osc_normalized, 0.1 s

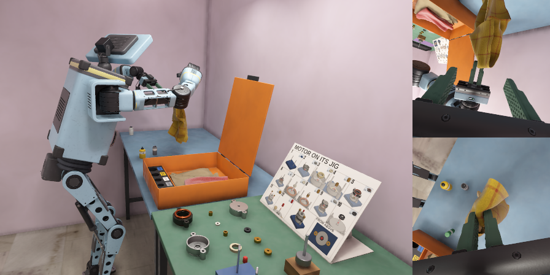R 521 18 354, -21 34 -92, 86 50 -1, 11. L 440 164 403, 41 -76 -50, 88 48 -1, 74. Base. Camera -284 -1569 642, 52 81 -28, 85 -53 5

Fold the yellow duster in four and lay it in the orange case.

[0.000, 0.000, 0.000, 0.000, 0.000, 0.000, 0.90, 0.044, -0.013, -0.011, -0.013, 0.033, -0.050, -0.35, 0.000, 0.000, 0.000]
